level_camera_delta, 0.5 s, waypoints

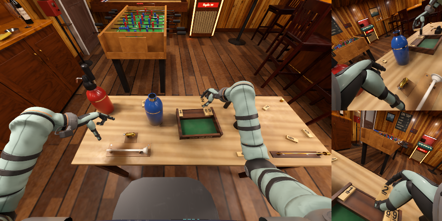R 202 449 399, -41 91 0, -1 0 100, 30, tips 13 10 105, 13 68 106, 5 38 53. L -257 427 227, 40 91 -13, -29 0 -96, 61, tips 13 11 103, 13 -89 104, 5 -37 62. Base. Head 0 46. Camera 580, 0 80 60, 100 0 0

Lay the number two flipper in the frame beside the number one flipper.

R415564494500494500485t501511499i501489499m500500501 L500500500500500500499t500500500i500500500m500500500 B500500500 E500500
